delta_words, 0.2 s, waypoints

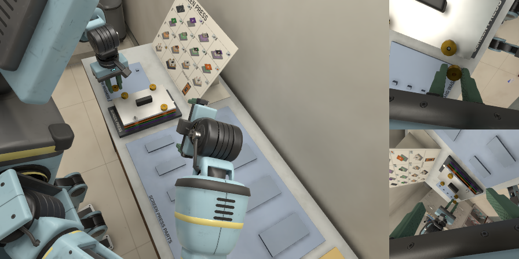R 35 532 364, -22 73 65, -20 62 -76, 110. L -218 695 620, 0 100 0, -80 0 -60, 25. Base. Camera 1631, 9 83 55, 99 -10 0

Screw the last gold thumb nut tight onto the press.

R up 2 tipaway 0 L right 10 up 3 near 13 ccw 10 close 5 B500500500
